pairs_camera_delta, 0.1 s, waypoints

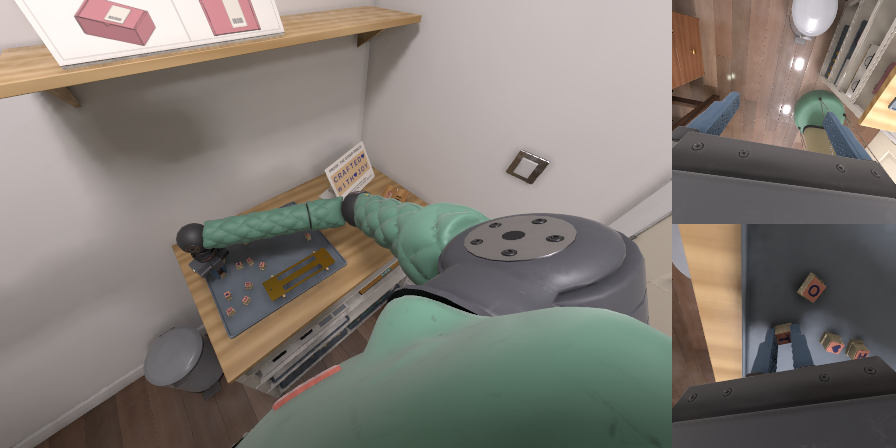R -417 176 838, -1 65 76, 51 -65 56, 18. L -682 342 358, -1 65 76, 78 -47 41, 110. Base. Head -38 49. Camera 783, 1 -65 -76

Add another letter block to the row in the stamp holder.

R: position x=+1 y=-2 z=-3 rotation rx=-0.1 ry=-0.2 rz=-0.8 grip=-9 | L: position x=-1 y=+0 z=+1 rotation rx=+0.0 ry=-0.1 rz=+0.0 | base forward=+0 left=+0 turn_left=+0.0 | head pan=+1.0 tilt=-0.1
